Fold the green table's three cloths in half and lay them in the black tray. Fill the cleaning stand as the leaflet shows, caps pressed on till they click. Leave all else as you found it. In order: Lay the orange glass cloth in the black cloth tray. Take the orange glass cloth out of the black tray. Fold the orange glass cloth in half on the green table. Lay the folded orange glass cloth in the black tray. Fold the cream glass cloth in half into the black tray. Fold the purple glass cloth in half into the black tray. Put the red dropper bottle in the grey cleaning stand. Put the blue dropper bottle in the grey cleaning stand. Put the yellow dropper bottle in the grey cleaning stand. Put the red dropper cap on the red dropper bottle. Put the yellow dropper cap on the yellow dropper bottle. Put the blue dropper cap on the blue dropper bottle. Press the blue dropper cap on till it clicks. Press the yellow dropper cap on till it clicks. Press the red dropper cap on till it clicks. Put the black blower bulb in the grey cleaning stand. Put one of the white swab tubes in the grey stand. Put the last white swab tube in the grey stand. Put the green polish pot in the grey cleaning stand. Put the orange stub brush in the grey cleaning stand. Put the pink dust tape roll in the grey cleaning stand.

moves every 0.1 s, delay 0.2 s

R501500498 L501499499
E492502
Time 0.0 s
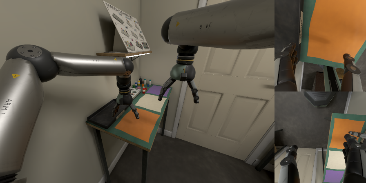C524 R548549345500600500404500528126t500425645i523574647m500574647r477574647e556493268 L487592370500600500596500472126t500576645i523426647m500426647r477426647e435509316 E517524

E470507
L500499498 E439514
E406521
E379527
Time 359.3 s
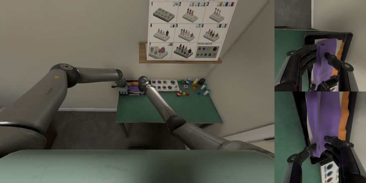C554 R515682387500593538500462593021t500480645i523519646m500519646r477519646e554621283 L475682387500593537500463593022t500520645i523481646m500481647r477481647e431569318 E500554

R501488489 L501487489
R501483488499501500500 L501484487
R501482487 L501483487499500500500
R501483487499500500500 L501482487
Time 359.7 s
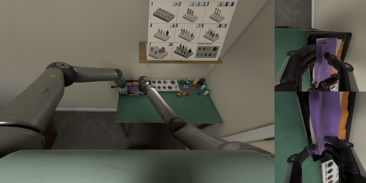C554 R515679384500593538500462593021t500480645i523519646m500519646r477519646e556623281 L475679384500593537500463593022t500520645i523481646m500481647r477481647e428567318 E500554

R502485486 L501484486498500500500e495487501
R502485485498500500500 L502485485
R502486484 L502486484498500500500
R502487483498500500500 L502487483498500500500
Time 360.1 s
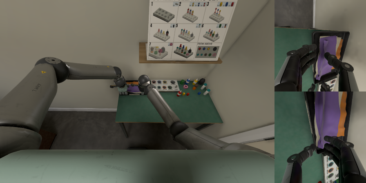C554 R516672379500593537500463593021t500480645i523519646m500519646r477519646e558625277 L475672379501593536500464593022t500520645i523481646m500481647r477481647e424561318 E500554

R502488482498500500500 L502488483498500500500
R502488482498500500500 L501488483498500501500
R502490483498500500500 L501490483498500501500
R501492485498500500500 L502492485498500500500
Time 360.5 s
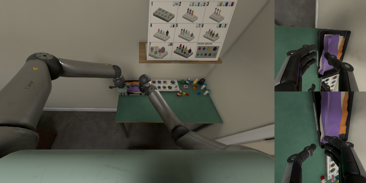C554 R516666372500594534500466594021t500480645i523519646m500519646r477519646e559627273 L476666372501594534500466594022t500520645i523481646m500481647r477481647e421557318 E500554

R501495488 L502493488
R501496491499500500500 L502495491
R501497495
L500499498
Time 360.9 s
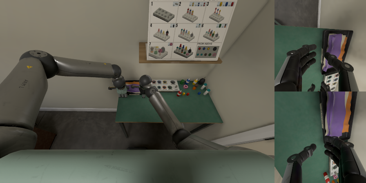C554 R517663366500595532500468595021t500480645i523519646m500519646r477519646e560629270 L477663366500595531501469595022t500520645i523481646m500481647r477481647e419555318 E500554

hold
hold
L499500496499498498500t500502500i500498500m500498500r500498500
L497501494498496495500t500505500i500495500m500495500r500495500
L495503492498494493500t500509500i500492500m500492500r500491500
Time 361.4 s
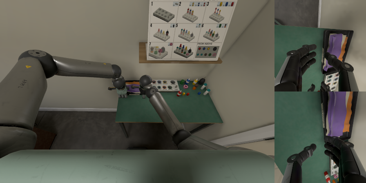C554 R517663365500595531500469595021t500480645i523519646m500519646r477519646e560629269 L477662365500595531501469595022t500520645i523481646m500481647r477481647e418555317 E500554

L494503490498493492500t500511500i500490500m500489500r500489500
L494503489497492491500t500512500i500488500m500488500r500488500
L494504489497492491500t500512500i500488500m500488500r500488500
L494504489497492491500t500513500i500488500m500488500r500488500
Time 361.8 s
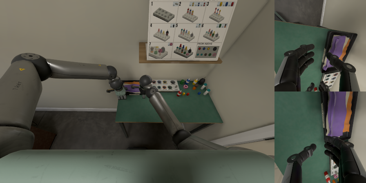C554 R517662365500595531500469595021t500480645i523519646m500519646r477519646e560629269 L475664362507596529490472595036t500527645i523474647m500474647r477473647e412557315 E500554

L495504490497492491500t500513500i500488500m500488500r500488500
L495504489497492491500t500513500i500488500m500488500r500488500
L494503490497492491500t500513500i500488500m500488500r500488500
L494504489497492490500t500513500i500488500m500488500r500488500
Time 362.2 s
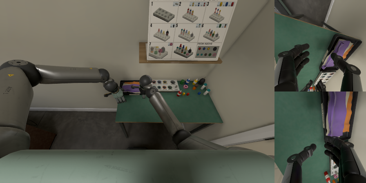C554 R517663365500595531500469595021t500480645i523519646m500519646r477519646e560629269 L472666358517595526474479594064t500541645i523460647m500460647r477459647e402560310 E500554

L494504489497492490500t500513500i500488500m500488500r500489500
L494504489497493491500t500513500i500488500m500488500r500489500
L495503490498493491500t500513500i500488500m500489500r500489500
L495504490498493492500t500513499i500489499m500489499r500488499
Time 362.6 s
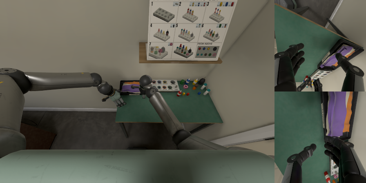C554 R517663365500595531500469595021t500480645i523519646m500519646r477519646e560629269 L470668353527593524460488591092t500555645i523445647m500445647r477445647e394563303 E500554

L495503491498493493500t500512500i500490500m500490500r500490500e489504489
L497502493498495494500t500507501i500492500m500491500r500491500e492502492
L498501495499497496500t500505500i500495500m500495500r500495500
hold
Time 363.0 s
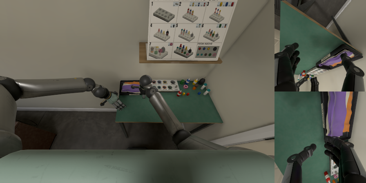C554 R517662365500595531500469595021t500480645i523519646m500519646r477519646e561629270 L467670349536590524450497586121t500570645i523431647m500431647r477431647e387566297 E500554

Lt500502499
L501499499500500500500
hold
hold
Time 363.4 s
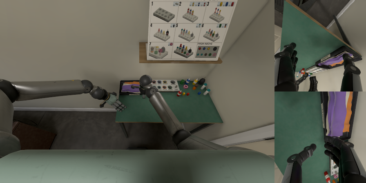C554 R517662365500595531500469595021t500480645i523519646m500519646r477519646e561629270 L467670348538589524447499585126t500575645i523426647m500426647r477426647e385566295 E500554

hold
hold
L502499499
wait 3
R501500499500501500500
R503500498500504502500
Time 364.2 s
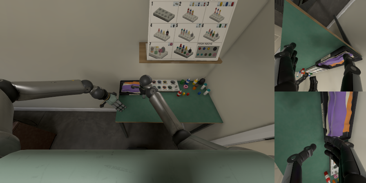C554 R517662365500595531500469595021t500480645i523519646m500519646r477519646e561629269 L467670348538589524447500585126t500575645i523426647m500426647r477426647e385566295 E500554

R507501496501509506500
R512502493502515510500
R518502492502521513500
R525504490502526515500
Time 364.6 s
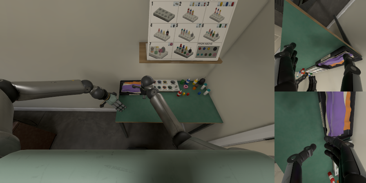C554 R519663364497595532512469594021t500480645i523519646m500519646r477519646e561630267 L467670348539589524447500585126t500575645i523426647m500426647r477426647e386566295 E500554

R532506486502531516500
R540506483503535517500e502508462
R548506480503537517500e503507460
R557507474503541517500
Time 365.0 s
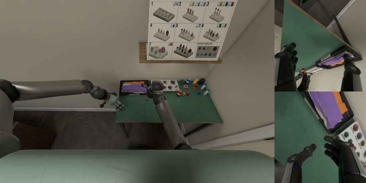C554 R530665359490592537555474579021t500480645i523519646m500519646r477519646e560634255 L467670348539589524447500585126t500575645i523426647m500426647r477426647e385566295 E500554

R557507471502539515500e500503457
R552504472502534513500e499500464
R547502473502529510500e502498469
R540501476502524507500e504498473
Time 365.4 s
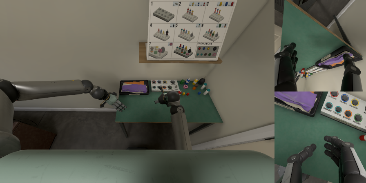C554 R553668349492589546593490535021t500480645i523519646m500519646r477519646e560636236 L467670349538589524447499585126t500575645i523426647m500426647r477426647e385566295 E500554

R531500480502518505500e503498479
R522499486501512503500
R510499493501505501500
hold
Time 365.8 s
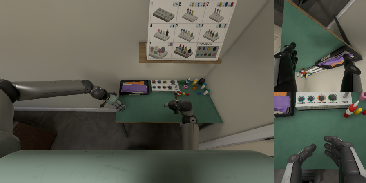C554 R570669340499587550600500502021t500480645i523519646m500519646r477519646e559635224 L467671349538589524447500585126t500575645i523426647m500426647r477426647e385566295 E500554

hold
hold
hold
B502496500
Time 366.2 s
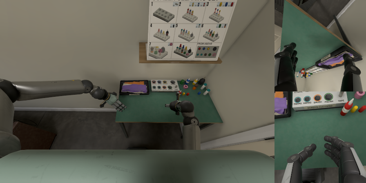C554 R571669339500586550600500500021t500480645i523519646m500519646r477519646e560635222 L467671349538589524447500585126t500575645i523426647m500426647r477426647e385566295 E500554

B508487500
B516474499
B522463499
B527455499
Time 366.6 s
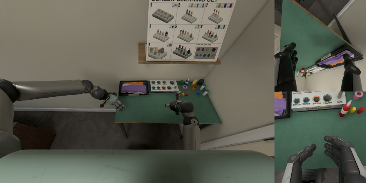C554 R572668340501586551600499500021t500480645i523519646m500519646r477519646e561635223 L468670350539589525447499585126t500575645i523426647m500426647r477426647e386566296 E500554

B527454499
B525458499
B519468499
B512481499
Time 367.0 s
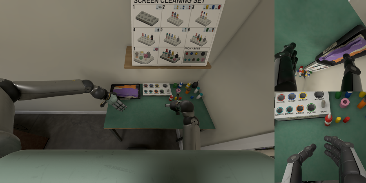C554 R571669339500587550600501500021t500480645i523519646m500519646r477519646e556635220 L467671348538589524447500585126t500575645i523426647m500426647r477426647e382566293 E500554

L495499497500500499500
hold
hold
hold
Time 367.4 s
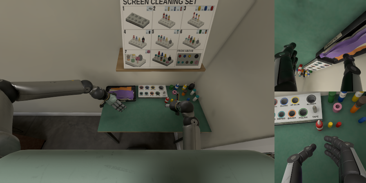C554 R570669338500587550600500500021t500480645i523519646m500519646r477519646e559635221 L466671348538589524447500585126t500575645i523426647m500426647r477426647e384566294 E500554

hold
L503500500
hold
hold
